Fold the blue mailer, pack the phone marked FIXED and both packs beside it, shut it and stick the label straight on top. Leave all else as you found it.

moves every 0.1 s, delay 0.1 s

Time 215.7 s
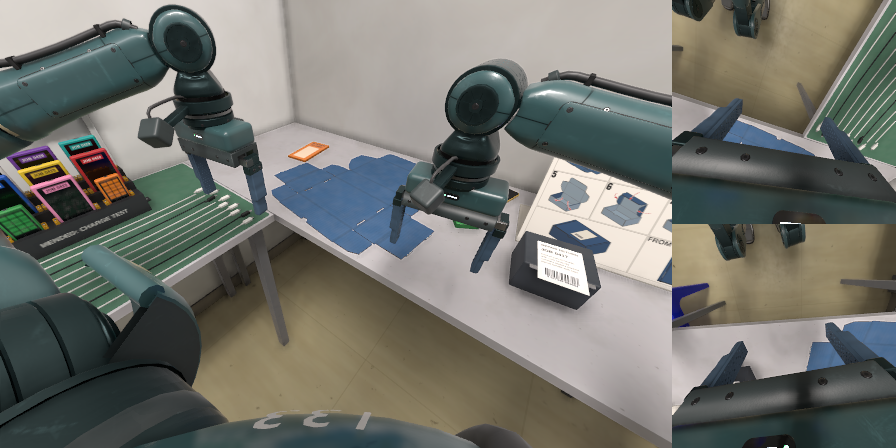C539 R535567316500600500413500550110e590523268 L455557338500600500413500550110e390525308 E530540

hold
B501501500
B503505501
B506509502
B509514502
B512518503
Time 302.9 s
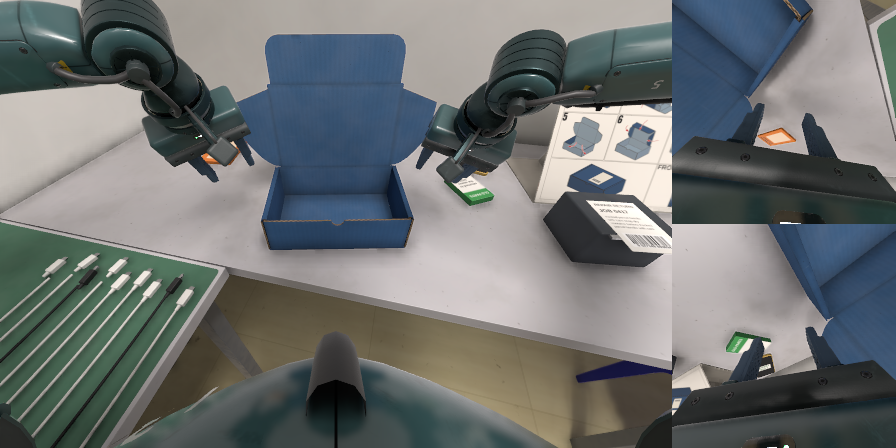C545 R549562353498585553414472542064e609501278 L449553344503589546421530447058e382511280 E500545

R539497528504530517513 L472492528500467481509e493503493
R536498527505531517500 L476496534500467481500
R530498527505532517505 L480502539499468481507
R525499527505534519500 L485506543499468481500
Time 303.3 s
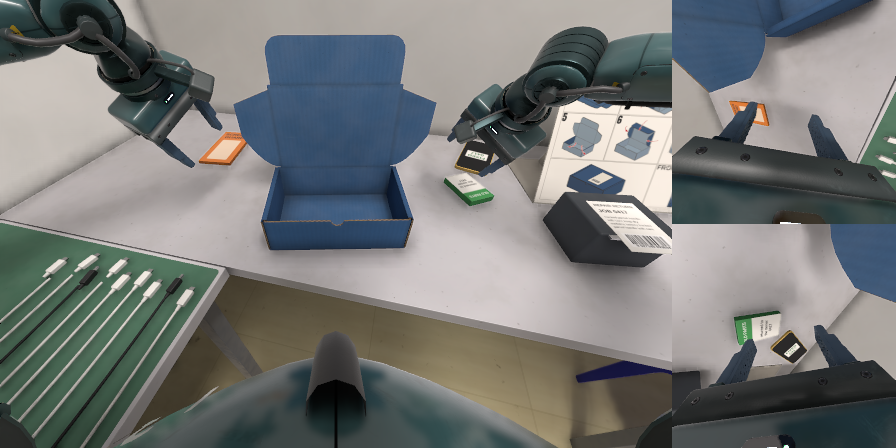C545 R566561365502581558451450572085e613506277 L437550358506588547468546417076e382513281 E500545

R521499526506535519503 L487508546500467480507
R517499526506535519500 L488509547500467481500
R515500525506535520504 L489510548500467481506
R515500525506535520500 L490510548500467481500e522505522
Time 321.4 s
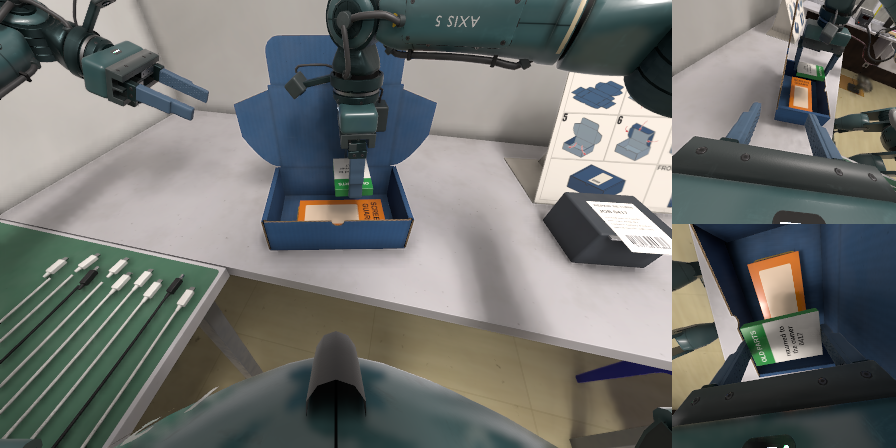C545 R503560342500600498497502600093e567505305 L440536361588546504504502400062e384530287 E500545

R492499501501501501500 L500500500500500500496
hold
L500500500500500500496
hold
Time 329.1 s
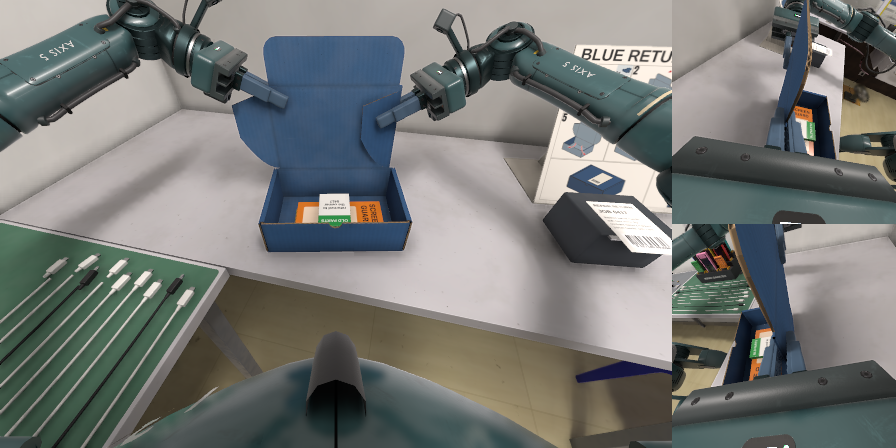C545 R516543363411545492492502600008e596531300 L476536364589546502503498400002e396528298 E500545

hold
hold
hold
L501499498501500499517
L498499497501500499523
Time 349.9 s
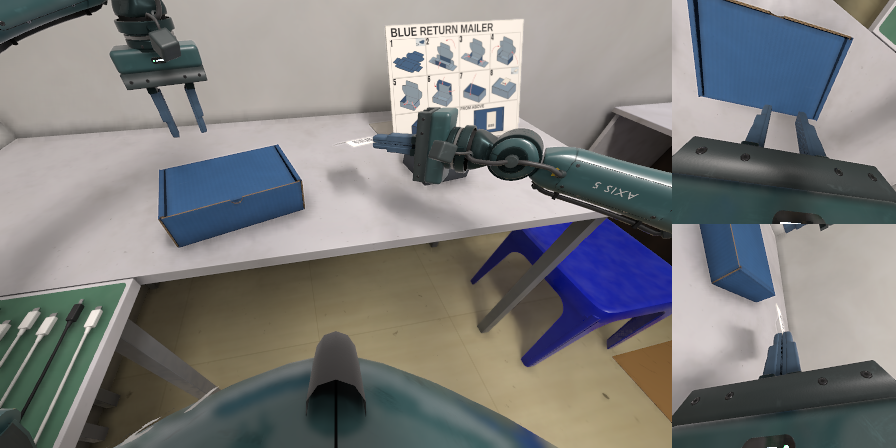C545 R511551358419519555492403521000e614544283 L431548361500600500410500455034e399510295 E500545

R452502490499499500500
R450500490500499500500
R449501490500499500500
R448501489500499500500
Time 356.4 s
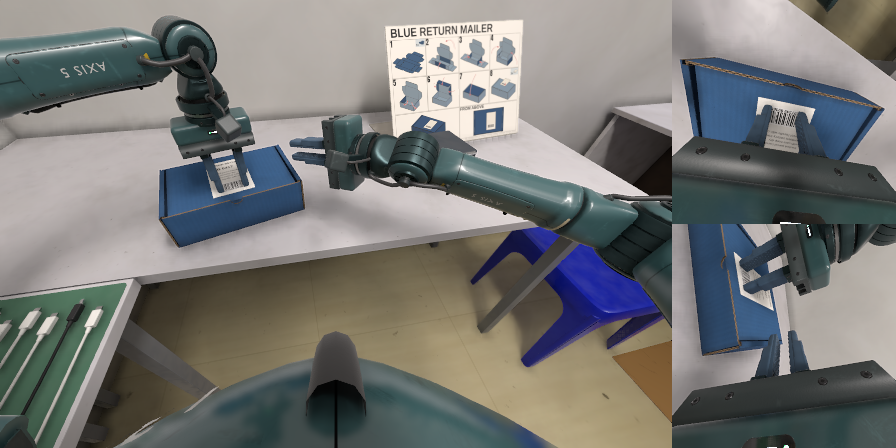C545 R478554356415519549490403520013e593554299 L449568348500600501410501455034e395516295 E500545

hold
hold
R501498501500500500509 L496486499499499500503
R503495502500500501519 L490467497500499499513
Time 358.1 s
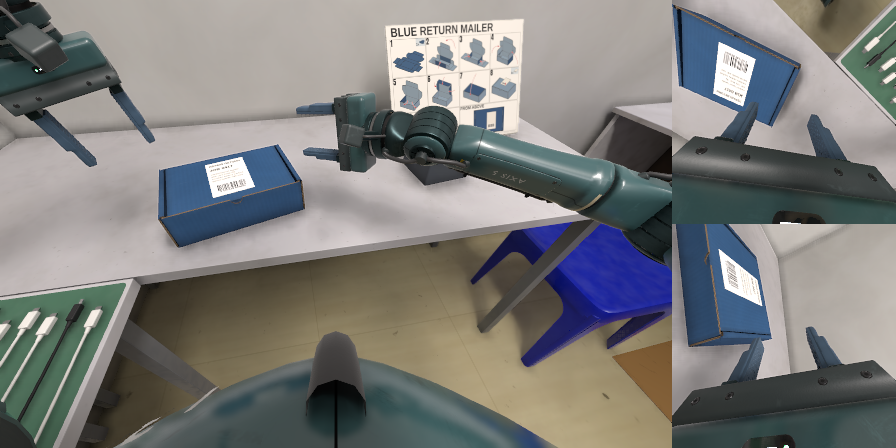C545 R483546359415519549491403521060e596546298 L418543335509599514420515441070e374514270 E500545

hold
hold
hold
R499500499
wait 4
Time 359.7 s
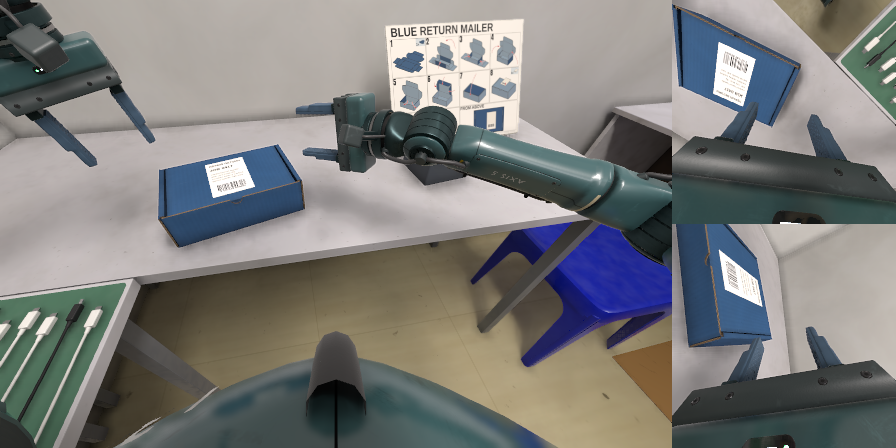C545 R483546358415519549491403521060e596546298 L418543335509599514420515441070e374514270 E500545

done
